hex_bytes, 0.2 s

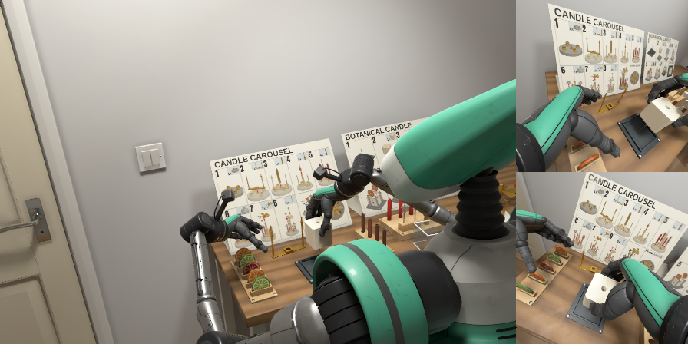R 108 564 1037, -30 95 -12, -34 1 94, 53, tips 16 14 125, 21 81 126, 4 81 126, -13 81 121, -27 77 109. L -47 584 1032, 76 64 11, 14 0 -99, 96, tips 15 12 123, 21 -106 124, 4 -106 125, -13 -107 122, -28 -104 102. Base. Camera 1561, -3 35 93, 100 9 0

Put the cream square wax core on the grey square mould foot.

7C17FB8C48008008009A1800800800800800800800800800800800800800800800800800800800800800000800800800800800800800800800800800800800800800800800800
